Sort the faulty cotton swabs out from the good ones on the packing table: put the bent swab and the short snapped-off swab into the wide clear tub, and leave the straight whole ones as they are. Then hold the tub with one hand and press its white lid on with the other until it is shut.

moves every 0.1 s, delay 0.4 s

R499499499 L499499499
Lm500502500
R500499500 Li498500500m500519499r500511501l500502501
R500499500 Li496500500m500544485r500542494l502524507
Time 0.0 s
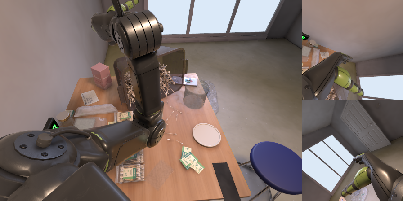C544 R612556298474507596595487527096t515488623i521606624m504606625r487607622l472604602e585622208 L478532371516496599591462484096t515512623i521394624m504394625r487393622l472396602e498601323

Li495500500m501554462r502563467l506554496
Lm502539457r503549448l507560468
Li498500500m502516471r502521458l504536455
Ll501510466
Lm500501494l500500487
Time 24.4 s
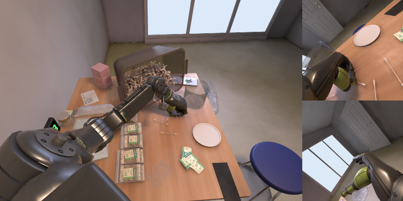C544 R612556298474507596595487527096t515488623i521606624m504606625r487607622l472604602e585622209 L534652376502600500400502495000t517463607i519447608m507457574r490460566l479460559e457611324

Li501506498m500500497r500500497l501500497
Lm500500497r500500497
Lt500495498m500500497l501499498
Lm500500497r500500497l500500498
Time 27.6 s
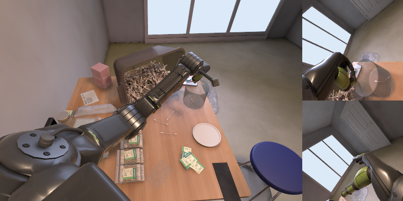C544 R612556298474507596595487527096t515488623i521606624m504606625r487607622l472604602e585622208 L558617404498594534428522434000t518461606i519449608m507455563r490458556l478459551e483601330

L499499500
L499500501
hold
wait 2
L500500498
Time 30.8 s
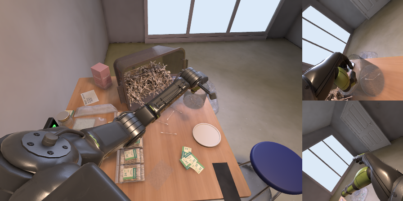C544 R612556298474507596595487527096t515488623i521606624m504606625r487607622l472604602e585622208 L559631402498594534428523434001t518464607i518441608m506456571r490460564l479461559e482606326

hold
hold
R496503502499499498500 L500494500
R493507505497497495500 L500489500
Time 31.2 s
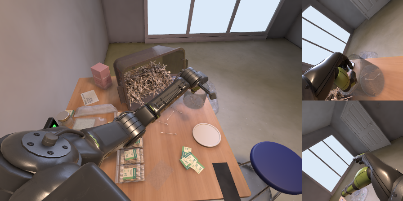C544 R612556298474507596595487527096t515488623i521606624m504606625r487607622l472604602e585622208 L559631402498594534428523434001t518464607i518441608m506456573r490460566l478461560e482606326

R487514509494495490500 L499481499
R482520513492494486500 L498475498500499499500t499506500i499494500
R476527518489492482500 L495471497499497496500t499517500i498482499
R472532521488490480500 L490472495497495492500t497520508i497474512
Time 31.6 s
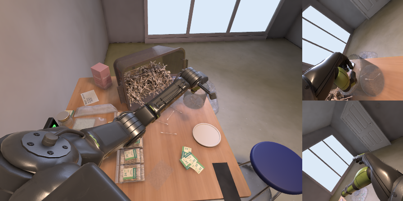C544 R611556298473508596595486528096t515488623i521606624m504606625r487607622l472604602e585622208 L559631403498594534428522434001t518464607i518441608m506456574r490460566l478461560e483606326

R470534522487489478500 L483478492495491486500t498523515i496469517
R469534523486489478500 L477485489494488481500t498530515i499471512
R469534523486489478500 L472490487493485477500t503527507
R468535523486488478500 L470492485492483475500t500516500
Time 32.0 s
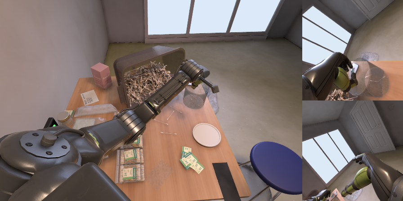C544 R604566304468525591588472538096t515488623i521606624m504606625r487607622l472604602e586621204 L558621402500594534430524432012t517471607i517433608m506456574r490460566l478461560e482605327

R468535523487488478500 L470494484492483474500
R468534524487489478500 L470495484492483474500e492525465
R468534524487489478500 L471496485492483474500e490522466
R468535524486489477500 L473498486492483474500e485518470
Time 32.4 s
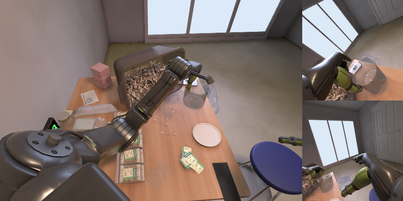C544 R590582313467553578568456558096t515488623i521606624m504606625r487607622l472604602e591618204 L550614398520594527451534420066t516507624i514396624m506456574r490460566l478461560e476612322

R467535523486489478500 L480503489492483474500e482514474
R468534522487490479500 L488509492492484474500e483511476
R471530520489491481500 L496516497492483474500e488509477
R476525517491492484500 L502521500492484474500e497508479
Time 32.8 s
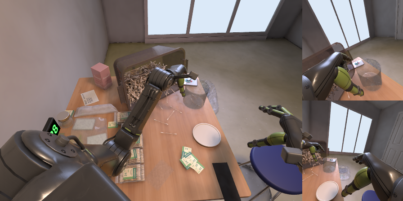C544 R577599323476576561541451577096t515488623i521606624m504606625r487607622l472604602e594615212 L538612391548584525487535407071t515512623i515395624m506456574r490460566l478461560e470622308

R484517512493494489500 L506522501492485477500e503506481
R490510506496496493500 L506520501493487480500e506505484
R496504502 L505513501496491486500e506503489
L503508500498494491500e505502492
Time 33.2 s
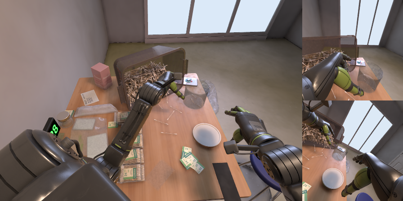C544 R565614332495591542514459590096t515488623i521606624m504606625r487607622l472604602e592612226 L533615388570564531522522405071t515512623i515395624m506456574r490460566l478461560e464628297

L502502500499497495500
hold
hold
L499498499
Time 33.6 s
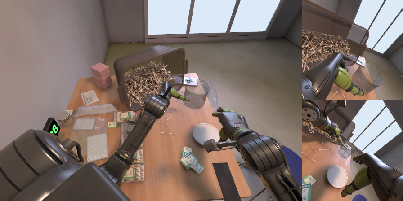C544 R560620336504593536503464593096t515488623i521606624m504606625r487607622l472604602e590611232 L536623389580545539542503410071t515512623i515395624m506456574r490460566l478461560e465630290

hold
hold
hold
R499498498
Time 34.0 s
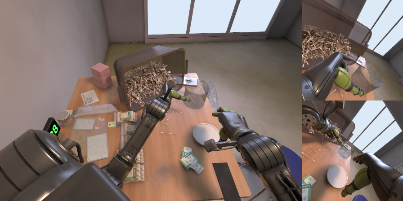C544 R560620336504593536503464593096t515488623i521606624m504606625r487607622l472604602e590611232 L536624390581542541545500411071t515512623i515395624m506456574r490460566l478461560e466630290

hold
hold
hold
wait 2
Li500499500
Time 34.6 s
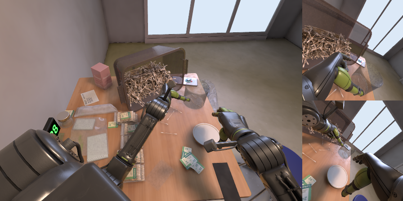C544 R560620335504593536503464593096t515488623i521606624m504606625r487607622l472604602e590611232 L536624390581542541545500411071t515512623i515395624m506456574r490460566l478461560e466630289

Lt500503499i501495498m500499505r500500501
Lt499511495i503488494m499490522r500501512l500501505
Lt500518490i504483490m497455539r497477541l499493529
Lt499519487i505479485m498423529r495432545l495460544
Lm499427507r497414522l489422523
Lt501506494i502494492r501439497l492428497
Lt501503496i501497496r502475491l496457478
Lr501490494l500486486
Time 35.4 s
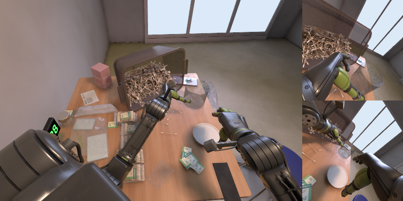C544 R560620335504593536503464593096t515488623i521606624m504606625r487607622l472604602e590611232 L536623390581542541545500411096t515526616i518382618m505429610r488450598l478460581e466630290

Li500499499l500494493
Rt500497499i500504498m500502499
Rt499489495i500513494m500508496r500505498l500502499
Rt499482490i500519488m500515491r500509495l499507495
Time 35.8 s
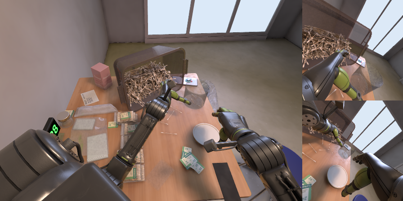C544 R560620335504593536503464593096t515488623i521606624m504606625r487607622l472604602e590611232 L536624390581542541545500411096t515536607i521371608m504371608r487375608l469381590e466630290

Rt503480486i500519486m500515489r500518488l498515488
Rt502486488i500513489m500515488r500518486l498516485
Ri500507493m500510491l499511489
Rt497498497m500506495r500507494
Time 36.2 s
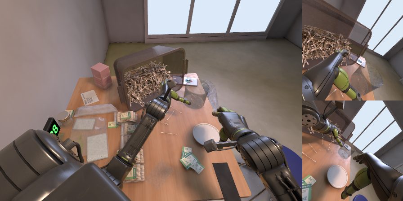C544 R560620335504593536503464593096t514481620i521613621m504612623r487610620l472606601e590611232 L536624390581542541545500411096t515536606i521370607m504370608r487369604l469375583e466630290

Rt498500499l499504496
Rt500504504i500494505m500495504r500495504l500500501 L501499499t500499500r500502502l501501502
R500501501499500500500t501504505i500495505r500495505l501499501 L503500500t500497503i500502502m500501501e499500503
R500503503497500500500t500504504i500494504m500495504r500495504l501498502 L506502501t500499501i500500501m500499500e498499506
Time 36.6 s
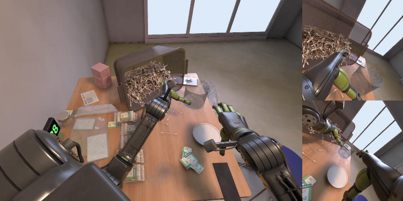C544 R560620335504593536503464593096t516464607i521629608m504629609r487629606l471620590e590611232 L536624390581542541545500411096t515536606i521370607m504370608r487369604l469375583e466630290

R500507507496500500500t500504503i500497502m500497503r500497502 L510505504t500497502i500502501m500501500e499497509
R500510510495500501500t500502501i500498502m500501500 L514508507t500494504i500504502m500503501e502496512
R499514513493500501500i500499501m500499501r500499501 L518511509t500499500i500502501m500500501e505495515
R499516515492500501500 L521512510t500498502i500502502m500500501e507494516
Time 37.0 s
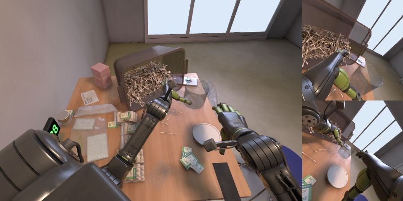C544 R560620336504593535503464593096t515467610i521626611m504626611r487626608l471620589e590611232 L537624390581542541545500411096t515535607i521371607m504370608r488371606l470377586e466630290

R498516516491500501500t500505503i500497501m500497502 L522512510t500495504i500504503m500501501e509494516
R499516516491500501500t500501500i500499500m501500500 L520511509t500494505m500503501e509494516
R499516515491500501500t500504502i500498501m500499500 L519509509t500504497i500497498m500500501e509493516
R499516514492500501500t500507504i500496502m500498501 L517507508e509492515
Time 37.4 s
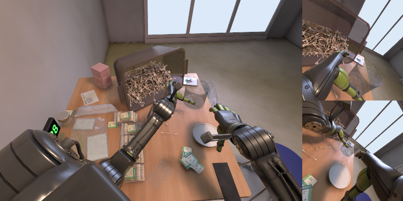C544 R560626341503597526504474596096t515470612i521622614m504624614r487624611l471619590e588609237 L544628393581542540545500411096t515532609i521374609m504371609r488371606l470377586e467628295

R499517512493501500500t500508505i500495503m500497501 L514505506m500499500e508493512
R499516510494501500500t500506504e494489515 L510504504t500499502i500505505m500506505r500506505l502506506e506495509
R499515506496500499500t500493496i500505497m500502499e500488511 L506502502t500490508i500511509m500513509r500512509l502511511e502496507
R501514503498500498500e503490508 L503500501t500489508i500513509m500513509r500512509l501512510e499497506
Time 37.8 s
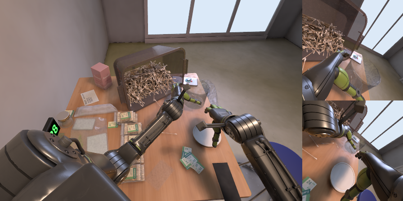C544 R559633346502599514504486599096t515472613i521620614m504623614r487624611l471619590e584605246 L551633397581542540545500410096t515528613i521376611m504373610r488371606l470377586e471625301

R500512501499500498500e502493505 Lt500491506i500514509m500512508r500512508l500511508e499499504
R500510500499500499500m500501500e501496504 Lt500495503i500512507m500511507r500512507l500510507
R500506499499500499500i500501500e501496503 Lt500497502i500513506m500512505r500512505l500505504
R500504499e502496502 Lt500499501i500503501m500502500r500507502
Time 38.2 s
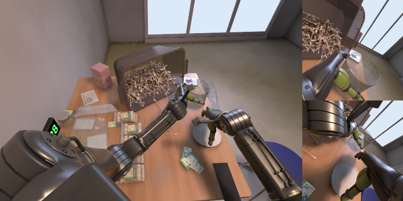C544 R559641351502600504504496600096t515475616i521619615m504621615r487624611l471619590e581600252 L556635399581542540544500410096t515527614i521381616m504381617r488380613l472387596e473623305

Lt500503497i500501500
Lt500497500i500501500m500498499
Lt500491503i500512504m500507502r500503500l500502501
Lt500487504m500508502
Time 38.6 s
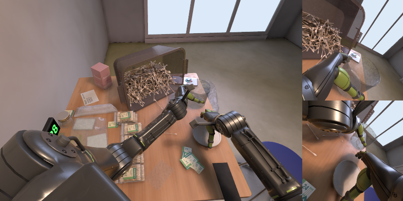C544 R559645351504600502504498600096t515471613i521622613m504623614r487624611l471619590e582598254 L556635399581542540545500410096t515521619i521394624m504395625r488395621l472397603e472623306

Lr500505500l500503502
Lt500490503
Rt500499500r500499500 Lt500492503i499511503
R500500497t500502501i500498501m500499500
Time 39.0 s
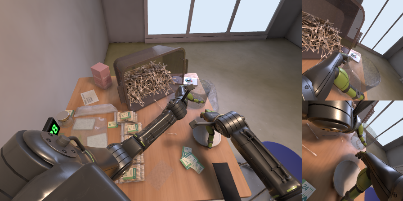C544 R559646351504600502504498600096t515471613i521623613m504623614r487624611l471619590e583597254 L556635399581542540545500410096t515520618i522396625m504397625r488398621l472400605e472623306

R500502496501500500500t500501500i500499500
R501503496t500502501i500498501
R500504498t500505503i500497502m500498501
R500505499t500509505i500495503m500497501
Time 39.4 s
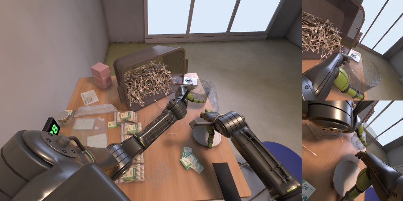C544 R559646351504600502504498600096t515471613i521622613m504623614r488623611l471619590e583597254 L556635399581542540545500410096t515520618i522396625m504400626r488402621l472402606e472623306

R500505499t500508504m500497501
R500504499t500495497i500504498m500502500
R500504500t500492496e501496502
R500498499t500492495i500504498e500500500 Lt500488504i499509502
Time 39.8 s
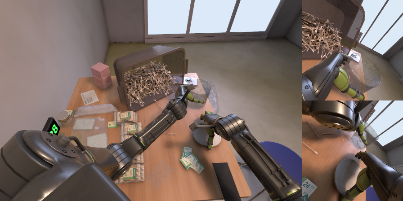C544 R559648350504600503504497600096t515475615i521619615m504621615r488623611l471619590e583598253 L556635399581542540545500410096t515521618i521397625m504400626r488402621l472402606e472623306

Rt500495497
Rt500499499
Rt500501501
hold
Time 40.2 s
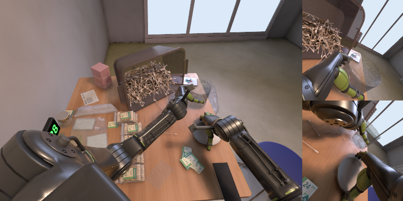C544 R559650350505600502504497600096t515472614i521621614m504622615r488623611l471619590e583598253 L556635399581542540545500410096t515521618i521397625m504400626r488402621l472402606e473623306

Rt500502501
R500498499t500506504i500488508m500488508r500490508l501490509
R500496499t500512507
Rt500510506i500487508m500487508r500488508l500489509
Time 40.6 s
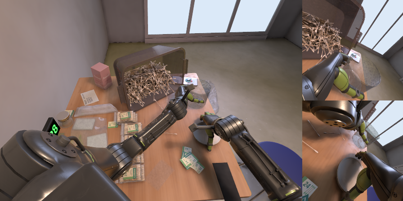C544 R559649350504600503504497600096t515470613i521622614m504622615r488623611l471619590e582599253 L556635399581542540544500410096t516519618i521395624m504400626r488402621l472402606e472623306

Rt500507504i500487505m500487504r500487504l500491506
Rt500499499i500498500m500499499r500494503l500495503
Rt500500499i500499500
Rt500504500r500501500
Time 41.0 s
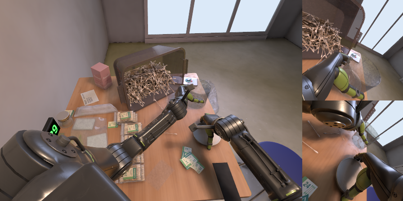C544 R559648350504600503504497600096t515478618i521612621m504613622r488614618l472610598e583599253 L556635399581542540545500410096t516519618i521395624m504400626r488402621l472402606e472623306

Rt499506502i500496502m500496502l500499501
R500498500t499506502i500494502r500499500l500498501
R500497500i500493503m500494502r500499500
R500497499l500499501
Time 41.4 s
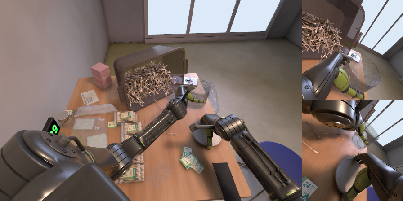C544 R559648350504600503504497600096t515477617i521610622m504611622r488607622l472604602e583599253 L556635399581542540545500410096t516519618i521395624m504400626r488402621l472402606e472623306

R500493499i499494502 L500498499
R500487499t499505502m501496501 L500496499
R500480499 L500493499
R500472499 L500489499
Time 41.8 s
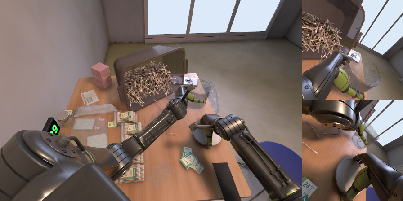C544 R559648350504600503504497600096t516479618i521610623m504611623r487608621l472602603e583598253 L556635399581542540545500410096t516519618i521395624m504400626r488402621l472402606e472623306

R500464499 L501487496500502500500
R500458499 L501486492500504500500
R500455499 L501488485500507500500
R499455499 L501491478500510500500
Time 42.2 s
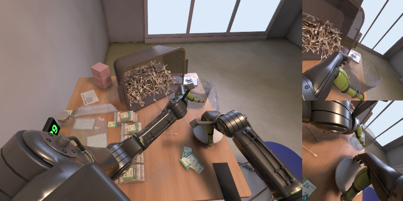C544 R559643350504600503504497600096t515479618i521609623m504611623r487608621l472602604e584597253 L556634399581543540545500411096t515519618i521395624m504400626r488402621l472402606e472623306

R499458499e506479509 L501494471500514500500
R499465499 L501496466501517500500
R500474499 L501498463501518500500e463493508
R500483499 L502499462500519500500e464489511
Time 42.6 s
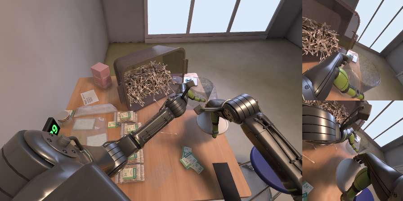C544 R559624350505600503505497600096t515479618i521609622m504611623r487608621l472602604e587591255 L556629395584543534538500407096t514519619i521395624m504400626r488402621l472402606e469623308

R501491499 L502498462500519500500t501491503e467487512
R500495499t498506501i499496502r501499500 L503498462500519500500e470485514
R500497499 L503499462500518500500e473482515
L503499463500518500500
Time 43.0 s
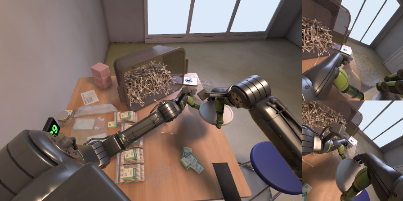C544 R559611350505600503505497600096t515479618i521609622m504611623r487608621l472602604e589584258 L557629380589543513515500401096t515519618i521395624m504400626r488402621l472402606e455622309

R501500499 L502500466500517500500
R501503499 L502503472500514500500
R500506499 L502507480500510500500
R500509499 L501510488500506500500
